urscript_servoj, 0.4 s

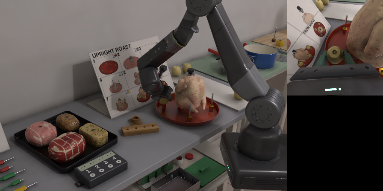R joints 28 44 91 121 -60 125, 398 -331 66, -32 -67 -67, -90 43 0, 50. Torso joints 502. Camera 485 1054 763, 0 -89 -45, -100 -2 2
servoj([0.4944, 0.7731, 1.5798, 2.1205, -1.0500, 2.1867])
rq_move(138)
set_torso([0.502])

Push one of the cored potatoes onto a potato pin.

servoj([0.4942, 0.7813, 1.5782, 2.1171, -1.0473, 2.1920])
rq_move(101)
